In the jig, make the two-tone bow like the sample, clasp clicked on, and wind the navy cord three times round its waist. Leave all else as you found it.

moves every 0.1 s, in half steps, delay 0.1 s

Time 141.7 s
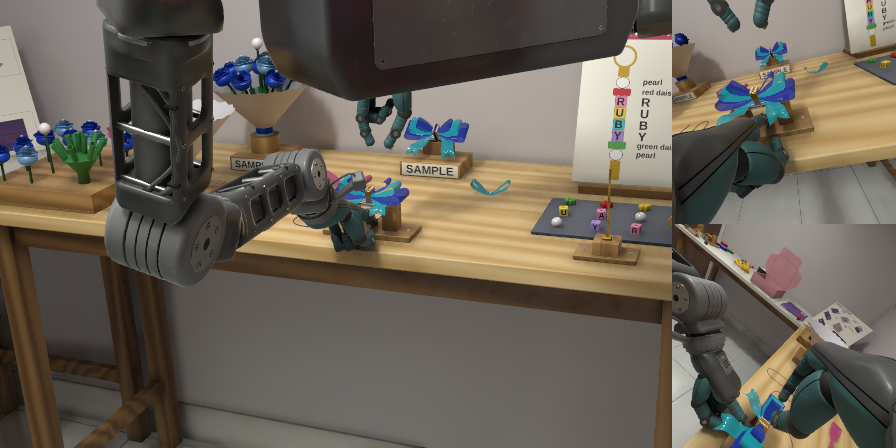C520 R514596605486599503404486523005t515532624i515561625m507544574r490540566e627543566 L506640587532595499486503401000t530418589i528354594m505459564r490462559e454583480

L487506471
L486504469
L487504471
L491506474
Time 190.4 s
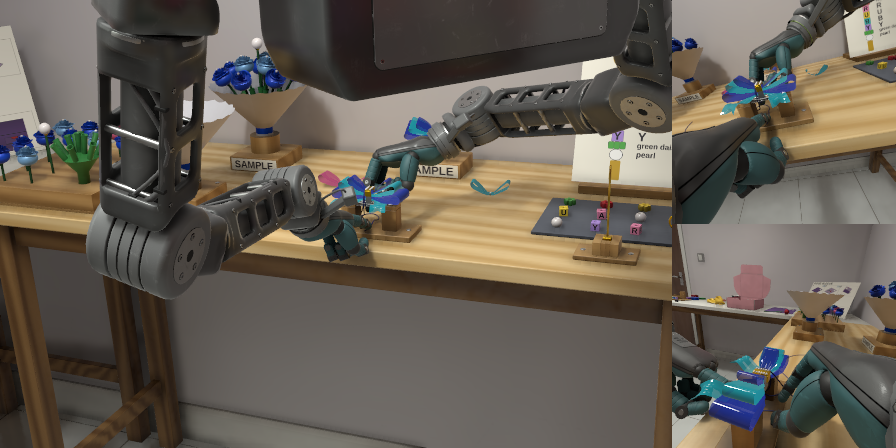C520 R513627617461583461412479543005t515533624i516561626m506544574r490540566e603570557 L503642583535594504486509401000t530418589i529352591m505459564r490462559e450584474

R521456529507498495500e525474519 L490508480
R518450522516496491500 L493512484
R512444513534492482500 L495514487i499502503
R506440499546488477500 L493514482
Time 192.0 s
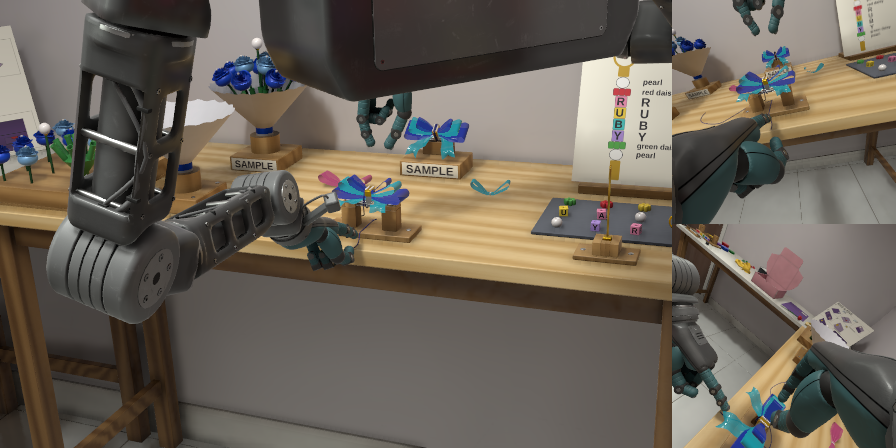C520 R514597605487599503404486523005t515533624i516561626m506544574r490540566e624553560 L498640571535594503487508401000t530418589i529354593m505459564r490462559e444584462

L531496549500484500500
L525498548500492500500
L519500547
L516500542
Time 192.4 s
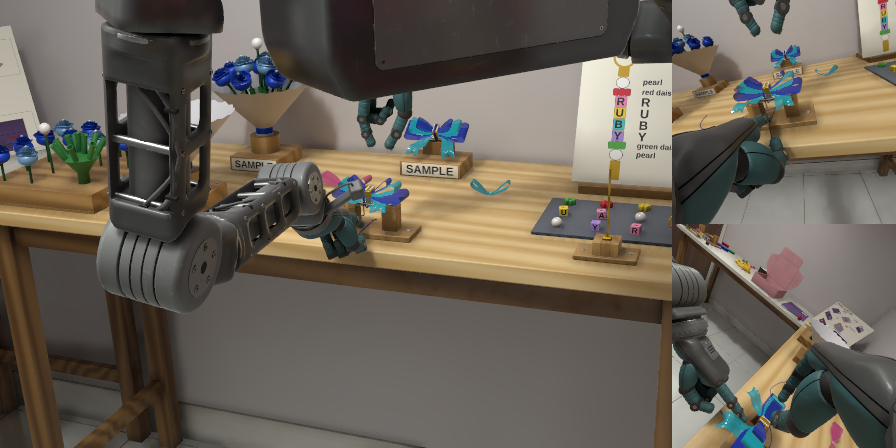C520 R514597605487599503404486523005t515533624i516561626m506544574r490540566e624553560 L503639581535594506496508400000t530418589i529354593m505459564r490462559e454586468

L513500527
hold
hold
hold
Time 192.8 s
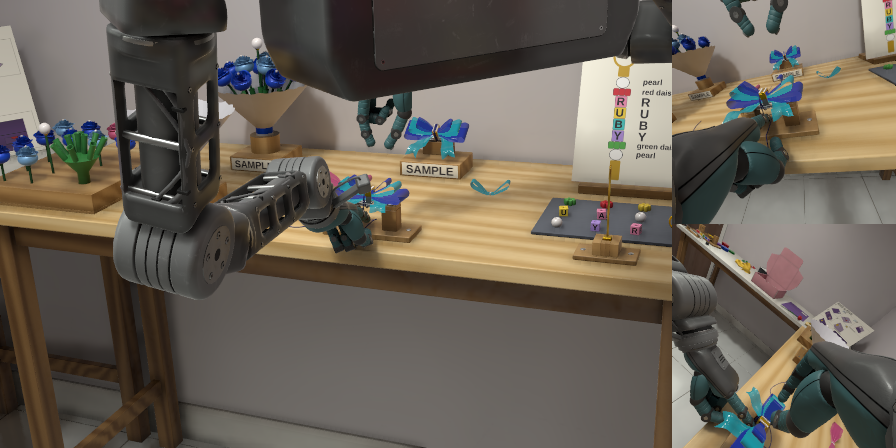C520 R514597605487599503404486523005t515533624i516561626m506544574r490540566e624554560 L505639586534594506496508400000t530418589i529354593m505459564r490462559e457585474

L500506500502498500500
L500514500
L497516495
L494514491500500502500
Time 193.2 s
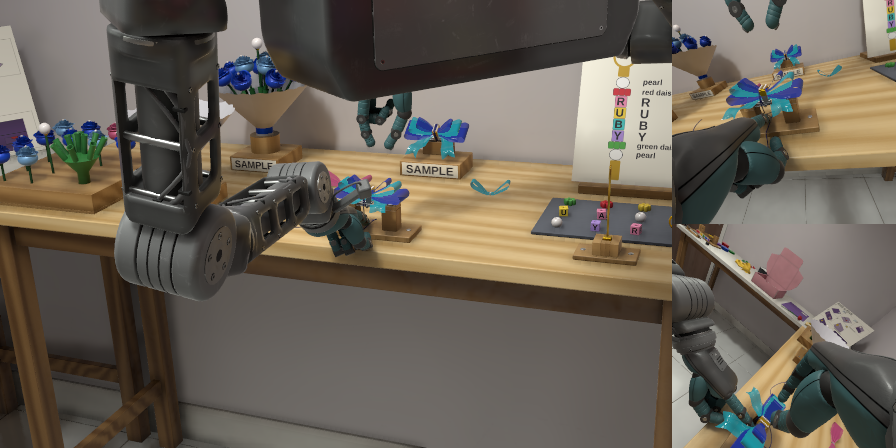C520 R514597605487599503404486523005t515533624i516561626m506544574r490540566e624554560 L505641586534594507497509400000t530418589i529353593m505459564r490462559e457585474

L492510480
L489506471
L488504469
L489506473
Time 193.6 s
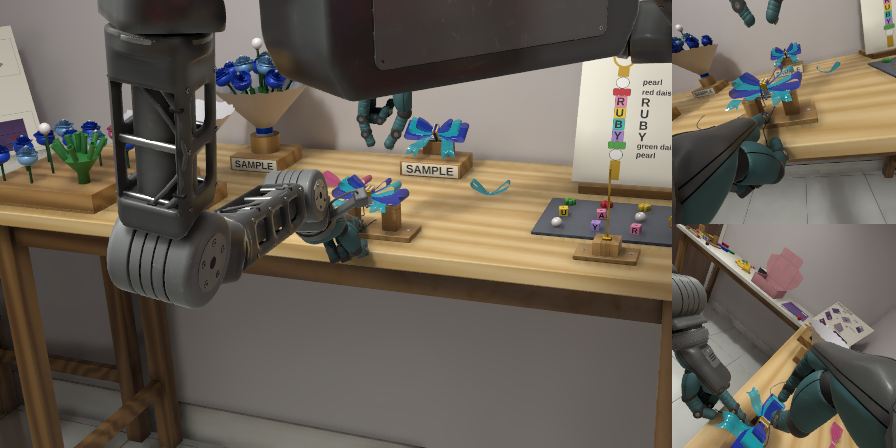C520 R514597605487599503404486523005t515533624i516561626m506544574r490540566e624553560 L504642583533594508497509400000t530418589i530352591m505459564r490462559e456586470

L492510480
L495512485
L492514478i499502503
L489512471
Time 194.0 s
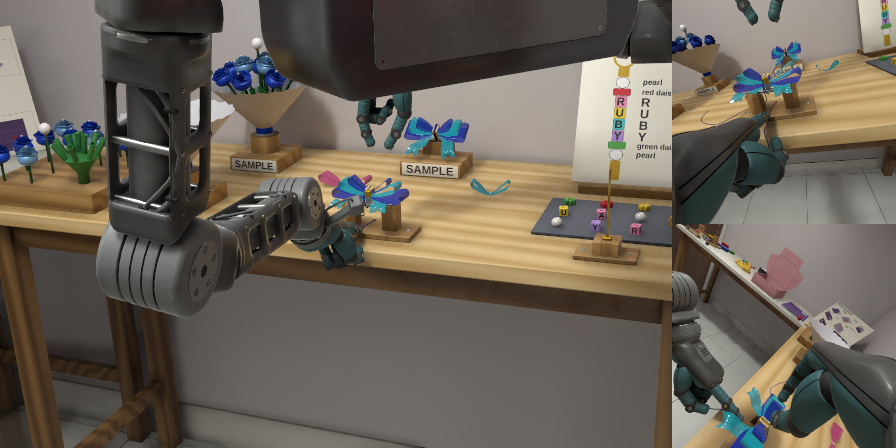C520 R514597605487599503404486523005t515533624i516561626m506544574r490540566e624553560 L502643578534594508497510401000t530418589i530351590m505459564r490462559e454586466

L488504467
R500500500 L486502467i499501502
L490502478
L498502491
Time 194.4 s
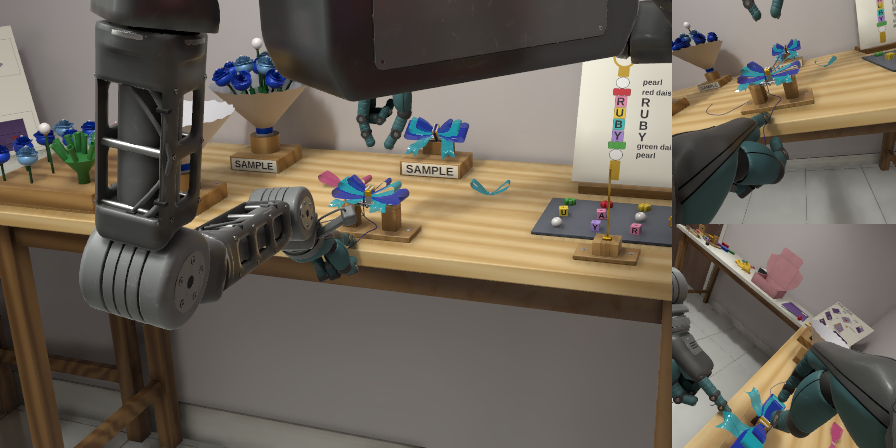C520 R514597605487599503404486523005t515533624i516561626m506544574r490540566e624554560 L499645571533594507497509400000t530418589i530352590m505459564r490462559e452586460

hold
hold
hold
hold
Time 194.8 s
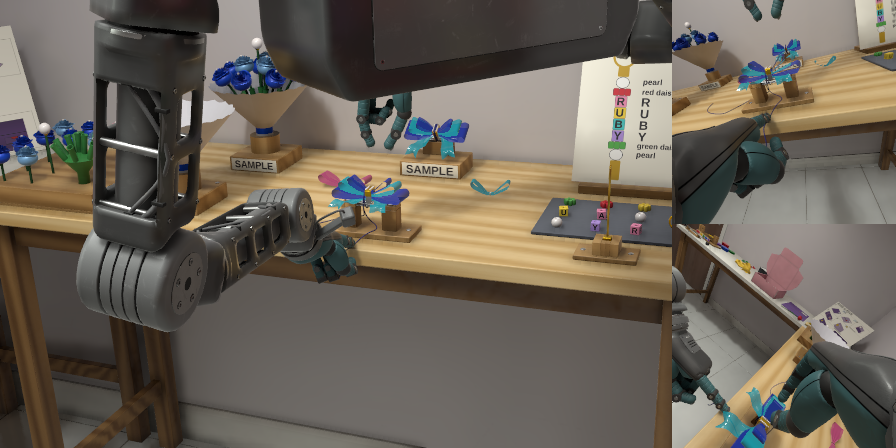C520 R514597605487599503404486523005t515533624i516561626m506544574r490540566e624554560 L499645571534594508497509400000t530418589i529352590m505459564r490462559e452586459

hold
hold
hold
Rt500496500i499505500 L497484495i499502503
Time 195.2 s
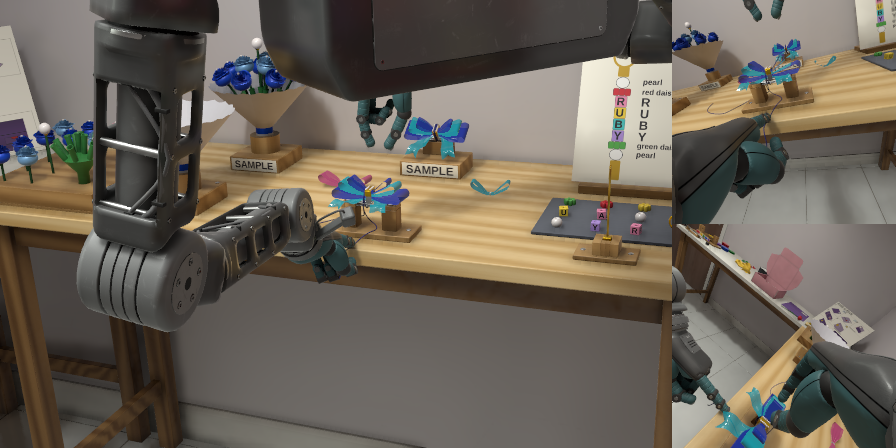C520 R514597605487599503404486523005t515533624i516561626m506544574r490540566e624554560 L499645571534594508497509400000t530418589i529352591m505459564r490462559e452586459

L491468486
L469464459
L448466434
Rt500499500 L428470430496502501500
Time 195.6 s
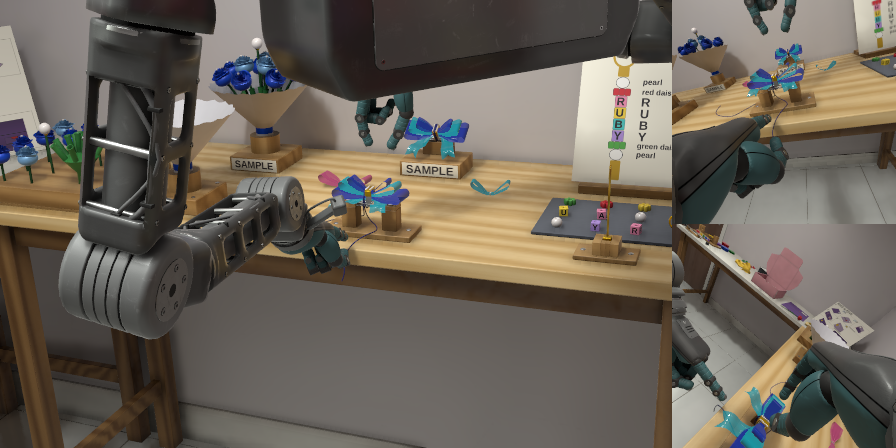C520 R514597605487599503404486523011t515529624i515565625m507544574r490540566e624554560 L495639565533594507497509400000t530418589i529353593m505459564r490462559e448585454

R495504495 L418470441489506504500
R474518476 L409470457487510505500
R449536451 L404470462485510505500
R436546434 L400472459482510507500
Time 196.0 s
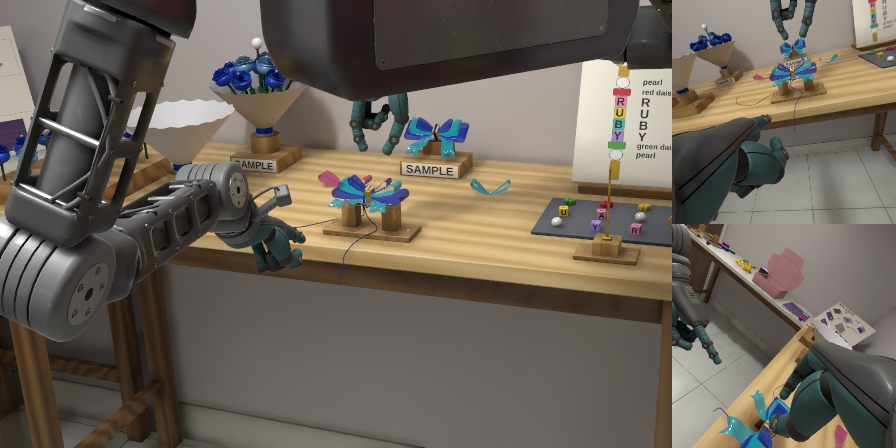C520 R511599602487599503404486523012t515528624i515565626m507544574r490540566e623555559 L477632553531595499492501400000t530418589i529354593m505459564r490462559e433579444

R438546434502500500500 L408474461484510507500
R449550449509500498500 L443484478491506502500
R462556464518500493500 L481494494496502499500
R482564478527502487500
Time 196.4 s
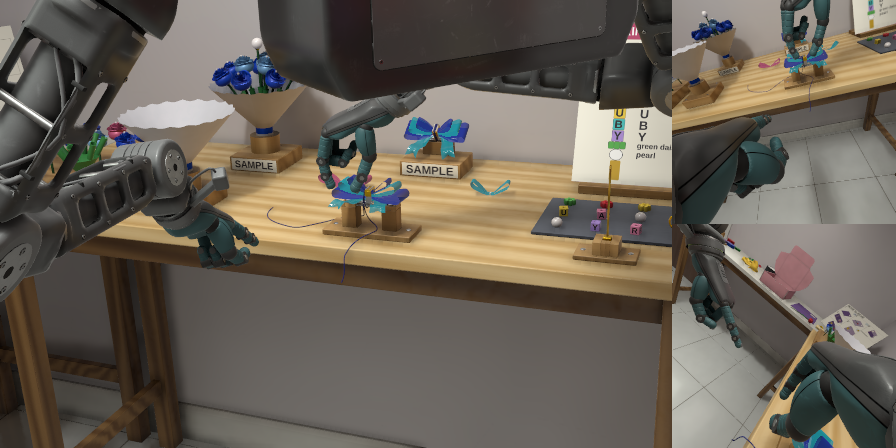C520 R498610590488599507403487522012t515528624i515565626m507544574r490540566e614566555 L461628546527596489487492401000t530418589i528354593m505459564r490462559e418570441

R492570488534502484500
R495574495538500485500
R495568495536500485500
R499542496522500490500
